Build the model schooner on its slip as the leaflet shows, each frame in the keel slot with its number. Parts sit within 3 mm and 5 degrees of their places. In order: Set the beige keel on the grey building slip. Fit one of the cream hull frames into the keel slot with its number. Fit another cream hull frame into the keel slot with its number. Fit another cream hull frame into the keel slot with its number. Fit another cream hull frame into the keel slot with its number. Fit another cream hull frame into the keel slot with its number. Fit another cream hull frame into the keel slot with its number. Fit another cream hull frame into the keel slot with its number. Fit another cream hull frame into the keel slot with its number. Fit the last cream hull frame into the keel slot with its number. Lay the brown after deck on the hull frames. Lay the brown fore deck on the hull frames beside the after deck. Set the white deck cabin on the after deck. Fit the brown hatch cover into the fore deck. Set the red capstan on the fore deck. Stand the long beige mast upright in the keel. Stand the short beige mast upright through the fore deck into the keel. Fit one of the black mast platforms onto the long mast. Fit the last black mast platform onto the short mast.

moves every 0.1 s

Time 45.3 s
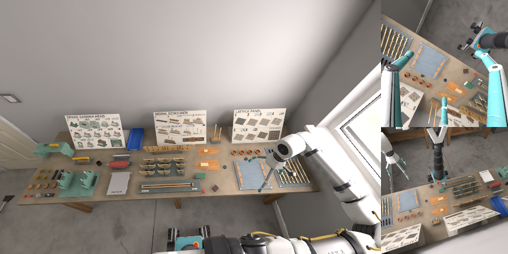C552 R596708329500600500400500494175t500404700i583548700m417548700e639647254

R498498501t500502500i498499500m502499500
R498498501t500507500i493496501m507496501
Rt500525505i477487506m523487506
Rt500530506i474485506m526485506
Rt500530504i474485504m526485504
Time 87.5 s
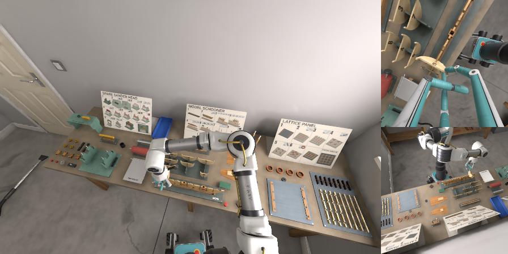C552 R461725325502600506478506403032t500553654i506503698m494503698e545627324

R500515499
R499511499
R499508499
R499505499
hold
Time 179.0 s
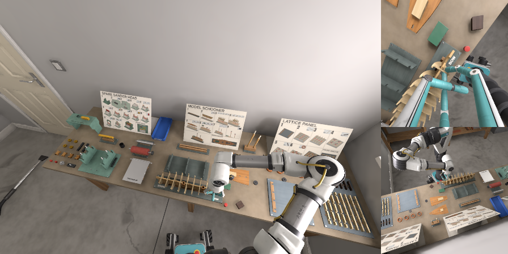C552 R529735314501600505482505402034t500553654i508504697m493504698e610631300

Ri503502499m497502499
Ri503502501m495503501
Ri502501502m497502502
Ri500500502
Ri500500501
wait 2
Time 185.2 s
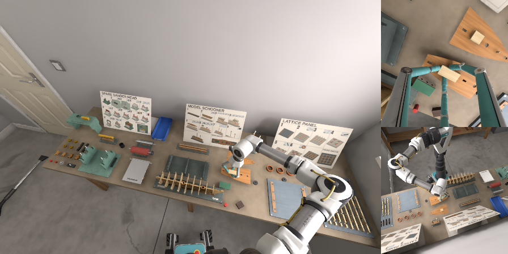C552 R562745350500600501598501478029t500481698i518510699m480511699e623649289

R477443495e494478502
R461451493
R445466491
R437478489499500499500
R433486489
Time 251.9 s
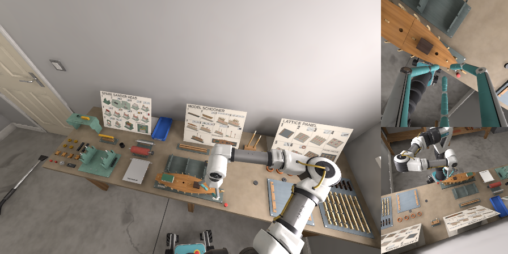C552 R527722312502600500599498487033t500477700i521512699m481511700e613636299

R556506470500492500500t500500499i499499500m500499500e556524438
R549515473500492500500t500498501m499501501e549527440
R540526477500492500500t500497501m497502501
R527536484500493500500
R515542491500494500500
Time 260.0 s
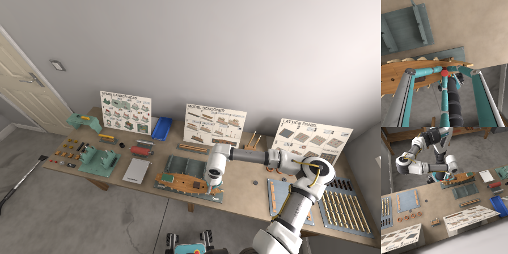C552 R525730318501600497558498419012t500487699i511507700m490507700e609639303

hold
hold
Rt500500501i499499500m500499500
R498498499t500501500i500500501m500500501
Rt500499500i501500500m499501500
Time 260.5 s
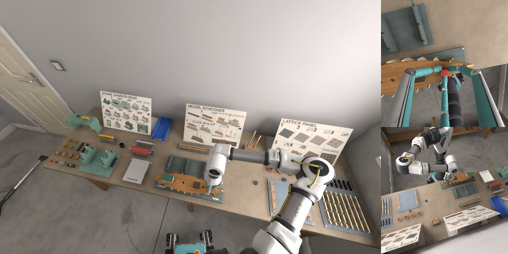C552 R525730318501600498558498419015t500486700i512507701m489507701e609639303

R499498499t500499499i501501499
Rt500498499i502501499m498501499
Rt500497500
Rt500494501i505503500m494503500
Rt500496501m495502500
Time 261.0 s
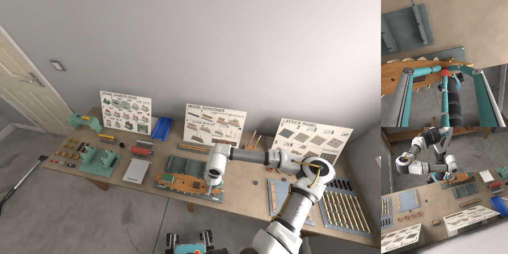C552 R525730318501600498558498419022t500482700i515509700m486509700e609639303

Rt500498500i503501500
hold
hold
R499477499
R501455501m500500499e507482488
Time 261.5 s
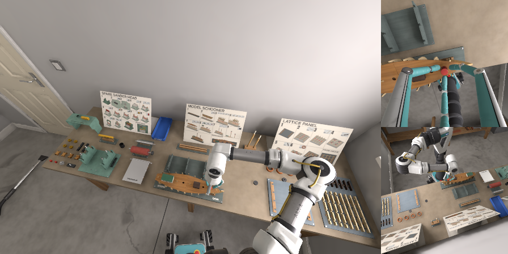C552 R525727318501600498558498419028t500480700i518510700m482511700e609639302

R508442508
R517443517501499500500
R528456529500498500500
R536467537500497500500
R542478543500497499500
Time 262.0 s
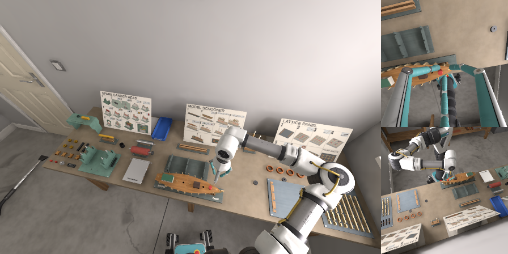C552 R535708329500600498560498420028t500480700i518510700m482510699e615633295

R544482545501496499500e515504484
R545484546501496499500e513503486
R545485546e509503490
R545485545501497500500e506502493
R545486546501497500500
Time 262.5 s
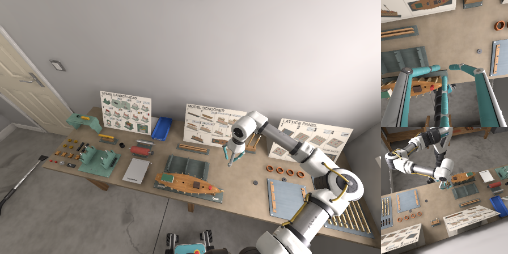C552 R554701349500600498564499423028t500480700i518510700m482510699e619634290

R545485546501496499500
R545485546501496499500
R544485546
R544485545501497499500
R545485545502497499500
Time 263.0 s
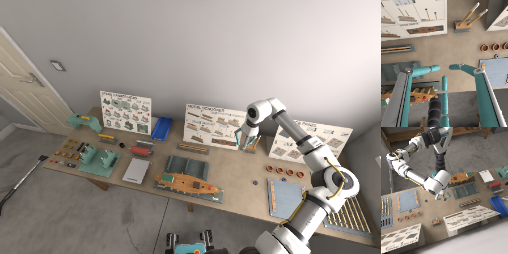C552 R573696369500600498568499427028t500480700i518510700m482510699e617634292

R545485545502496499500
R545484546
R544484545501497500500
R544485545501497500500
R543488544502496499500
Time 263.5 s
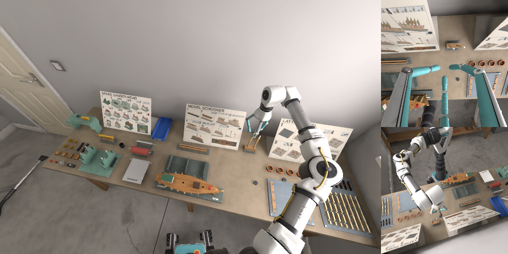C552 R592690389499600499571500430028t500480700i518510700m482510699e609633301

R535502536502496499500
R526516526
R515518515501498499500
hold
hold
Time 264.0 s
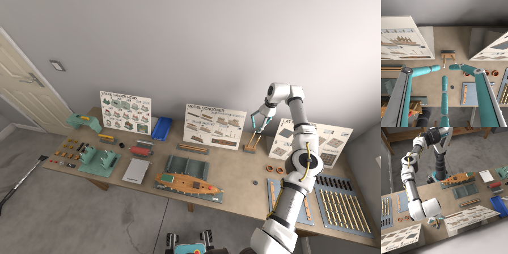C552 R601694398500600500574500432028t500480700i518510700m482510699e600636309

hold
hold
hold
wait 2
R498498497
hold
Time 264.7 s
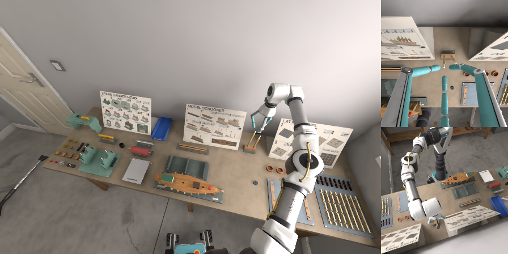C552 R601694398500600500574500433028t500480700i518510700m482510699e600636308

hold
hold
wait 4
R498512499
R498526500
R498542500
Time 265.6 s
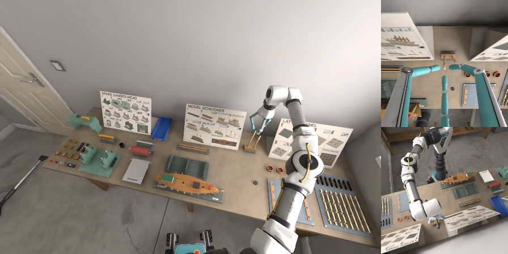C552 R601700398500600500574500432028t500480700i518510700m482510699e601638308

R499550500
R499556498e508524498
R499558498
R499558498
R498555498
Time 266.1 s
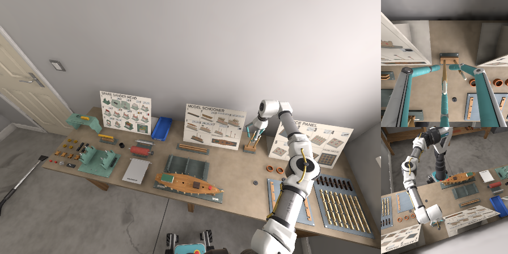C552 R601724398500600500574500432028t500480700i518510700m482510699e604647308

R499539498
R499520498
hold
hold
hold
Rt500503501i496497500m503498501
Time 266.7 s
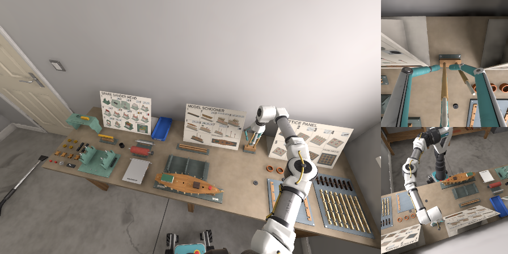C552 R601731398500600500574500432028t500480700i518510700m482510699e605651308

hold
Rt500504500i495497500m503498501
Rt500506500i495497500m505497500
Rt500506500i495497500m505497500
Rt500506499i496498499m506497499
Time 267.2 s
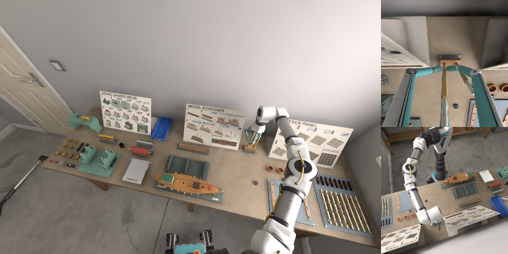C552 R601731398500600500574500432012t500488700i510506700m489507700e605651308

Rm504498499
hold
Rt500503500i497499500m504497499
Rt500504500i496498500m505495499
Rt500505500i495498500m505495499
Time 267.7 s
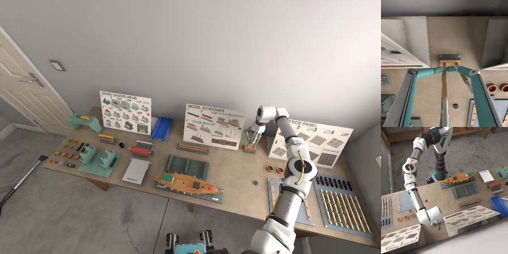C552 R601731398500600500574500432007t500490700i509505700m491505700e605651308

Rt500506498i494497498m506495498
Ri494497497m507495497
Rt500504498
R499492498
R499480498
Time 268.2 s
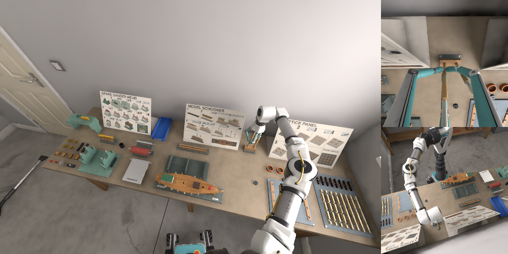C552 R601731398500600500574500432006t500491700i508505700m491505700e605651308

R499467498
R498458498
R487460491500499500500
R469469480500497500500
R453478470500496500500
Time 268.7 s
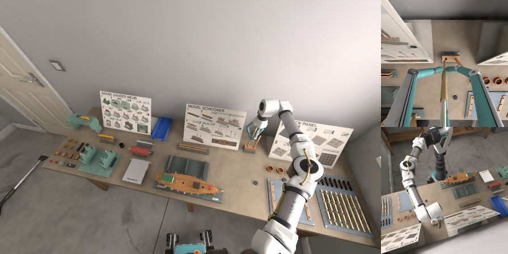C552 R598717396500600501575500433006t500491700i508505700m491505700e606645305

R444484464500495500500
R440488462500495500500
R440490462499495500500e508492490
R439490462499495500500e504490493
R440490462499495500500
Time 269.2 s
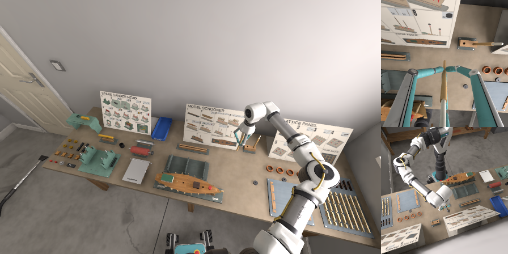C552 R574712381501600501579500439006t500491700i508505700m491505700e612640300

R439490462499495501500
R440490462499495501500
R440490462499495501500
R440490462499495500500
R439490462500495500500e487490509
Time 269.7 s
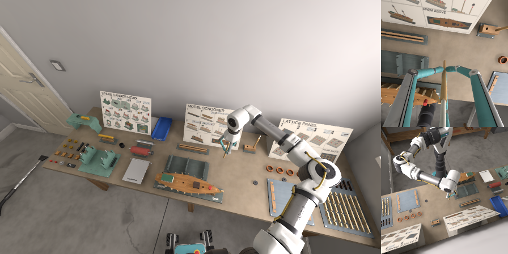C552 R549709366500600501583500445006t500491700i508505700m491505700e610637301

R439490462500495500500e485489510
R440490462500495501500e483489511
R440490462499495501500e478489514
R440490463499495501500
R440490462499495500500
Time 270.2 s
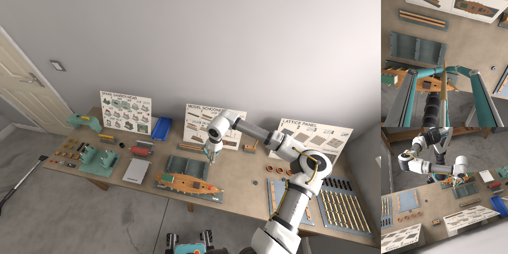C552 R524705350500600501587500451006t500491700i508505700m491504700e601631307

R440490462500495500500
R440490462500495500500
R440490462500495500500
R440490462499495500500e458486516
R444496465499495501500e460489514
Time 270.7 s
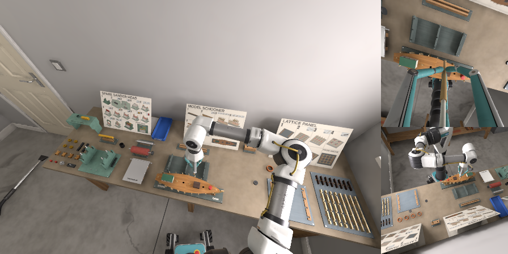C552 R499701335501600501591500458006t500491700i508505700m491504700e584626315

R453505470500495501500
R467511478
R482509488
hold
hold
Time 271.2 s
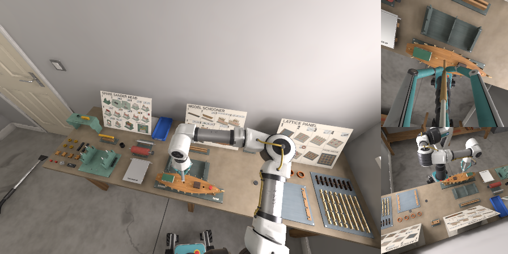C552 R487704327500600501592500462006t500491700i508505700m491504700e574624318

R499499498
hold
hold
R499499499500499500500
hold
hold
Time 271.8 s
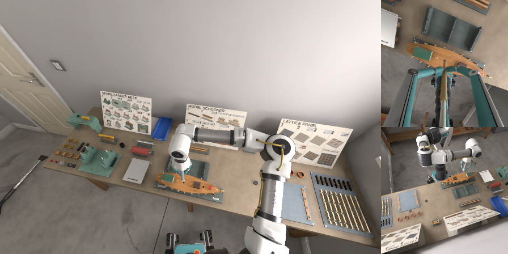C552 R486704327500600501593500462006t500491700i508505700m491504700e574624318

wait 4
R499500499
hold
hold
R500505500498500500500
R500510501497500501500
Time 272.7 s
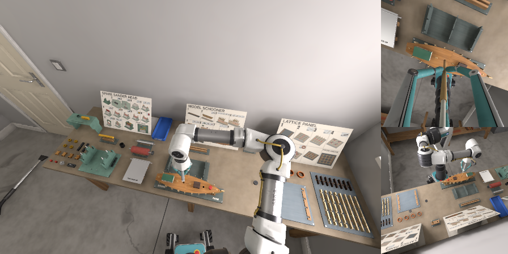C552 R486705327500600500593500462006t500491700i508505700m491504700e574625319

R500513501497500501500
R500511500
R499509499
R499507499
R499504499
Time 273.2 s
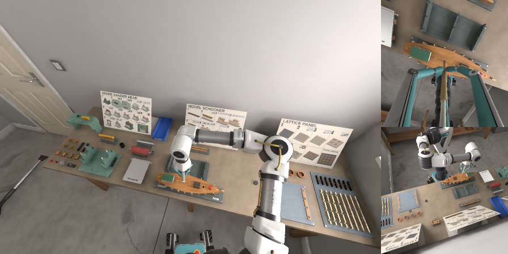C552 R487710327499600497593500462006t500491700i508505700m491504700e575628320

hold
hold
hold
R499505499
R499511499
R499516498
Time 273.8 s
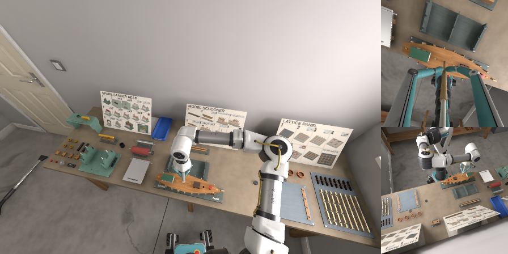C552 R487712327499600498593500462006t500491700i508505700m491504700e575629320

R499517498
R499515498
R499511498
hold
hold
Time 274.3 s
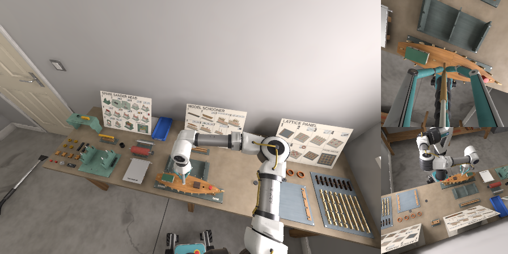C552 R487717327499600497593500462006t500491700i508505700m491504700e575632321

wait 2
Rt500501500i500499500m501500500
R499499499t500501500i500499500
Rt500499500i500501500m499500500
Rt500499500i500501500m499500500
Rt500498500i501501500m499501500
Rt500497500i502501500m498501500
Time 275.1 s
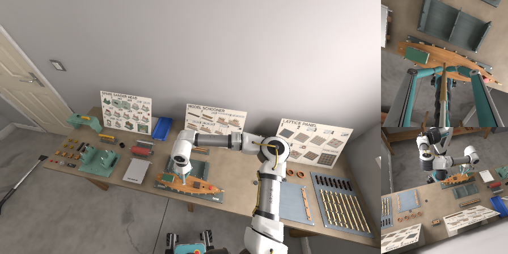C552 R487717327499600497593500462009t500489700i509506700m490506701e575632321

Rt500495499i505503499m496503499
Rt500493499i507504499m493504499
Rm495503500
Rm498501500
hold
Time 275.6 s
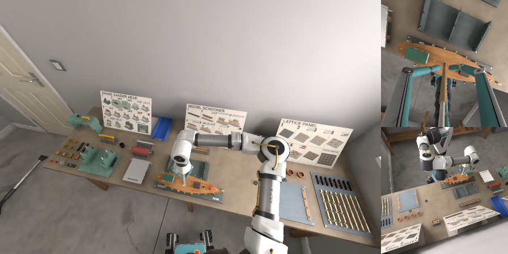C552 R486717327499600497593500462026t500481699i517510699m483509700e575632321

R499493499t500499500i501500500m499501499
R499474499
R499453499m499501500e503477491
R499438499
R500432499
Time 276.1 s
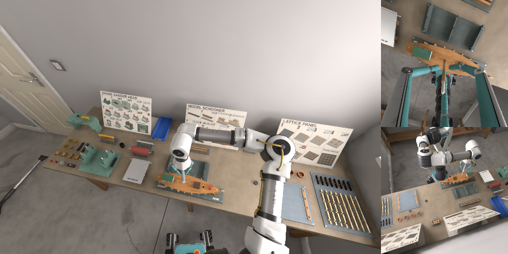C552 R486702327499600498593500463027t500480699i517510699m482510700e575626319

R504432502
R512438506
R528454514500501499500
R543472522e534497484
R554490528e543506483
